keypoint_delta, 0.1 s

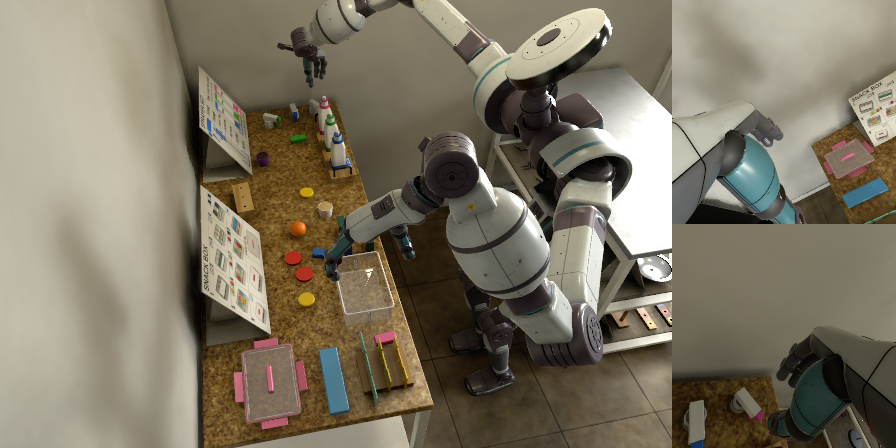R -120 1200 1945, -1 100 0, 43 0 90, 47, tips 22 24 154, 34 91 155, 9 92 155. L 44 765 623, 0 100 0, 98 0 21, 119, tips 21 14 152, 30 -130 154, 6 -130 154. Base. Camera 1398, -2 73 68, 100 3 0

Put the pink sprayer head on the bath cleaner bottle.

R495527517492501511511501489t500502499i500500500m500498500 L501500500499500500499500500 B500500500
